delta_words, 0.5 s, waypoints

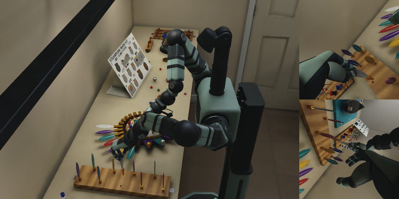R -77 1003 1156, -74 64 21, -28 -1 -96, 44, tips 13 11 105, 20 67 106, 5 68 105, -9 33 56. L -144 1045 1011, -1 100 0, 98 1 -18, 0, tips 12 -32 104, 17 -41 105, 3 -45 105, -10 -38 102. Base. Camera 1249, -1 59 81, 100 1 0

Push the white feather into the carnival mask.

R down 1 open 1t500500500i500500500m500500500r500500500 L right 5 up 17 away 34 tipright 1 open 1t502488496i499505498m500503499r500499500 B500500500
